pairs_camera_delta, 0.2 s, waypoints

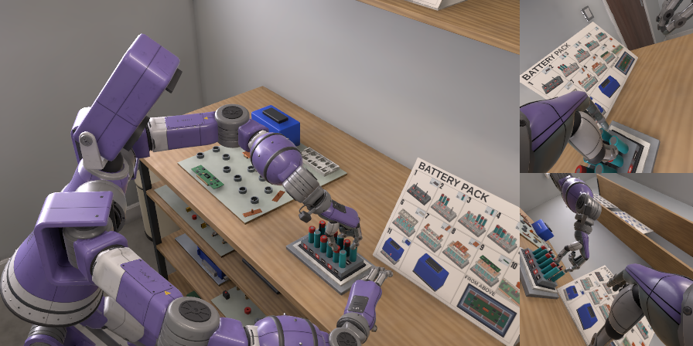R 255 282 1247, 54 24 80, 13 -97 20, 96, tips 15 -12 123, 21 106 124, 4 106 125, -13 107 122. L 218 189 1459, 7 82 57, -100 7 3, 18, tips 15 -24 125, 15 -70 125, 7 -43 70, -10 -40 65. Base. Camera 1105, -3 -82 -57

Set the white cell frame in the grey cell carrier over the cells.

R: position x=+0 y=+0 z=+0 thumb thumb_x=+0 thumb_y=+0 thumb_z=+0 index index_x=+0 index_y=+0 index_z=+0 middle middle_x=+0 middle_y=+0 middle_z=+0 ring ring_x=+0 ring_y=+0 ring_z=+0 | L: position x=+0 y=-1 z=+0 rotation rx=+0.0 ry=-0.1 rz=+0.1 grip=-1 thumb thumb_x=+0 thumb_y=+0 thumb_z=+0 index index_x=-1 index_y=+0 index_z=+0 middle middle_x=-1 middle_y=+0 middle_z=+3 ring ring_x=+0 ring_y=+0 ring_z=+0 | base forward=+0 left=+0 turn_left=+0.0
